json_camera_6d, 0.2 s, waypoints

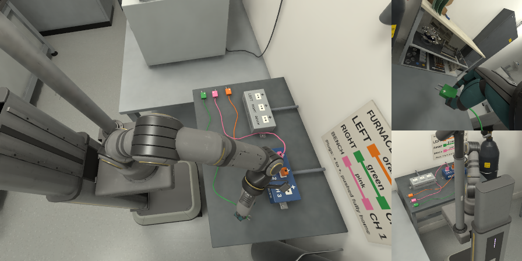R 151 267 597, 5 56 83, -58 69 -43, 13, tips 13 20 105, 13 54 106, 5 37 57. Base. Camera 732, -8 -43 -90
{"arm": {"position": [0.151, 0.267, 0.597], "rotation": [0.810, 0.463, -0.359, -0.584, 0.686, -0.433], "gripper": 0.013, "thumb": [0.013, 0.020, 0.105], "index": [0.013, 0.054, 0.106], "middle": [0.005, 0.037, 0.057]}, "base": [0.000, 0.000, 0.000]}

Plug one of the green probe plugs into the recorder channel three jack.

{"arm": {"position": [0.179, 0.246, 0.600], "rotation": [0.972, 0.229, -0.058, -0.228, 0.842, -0.489], "gripper": 0.000, "thumb": [0.013, 0.026, 0.104], "index": [0.014, 0.049, 0.104], "middle": [0.005, 0.037, 0.057]}, "base": [0.000, 0.000, 0.000]}
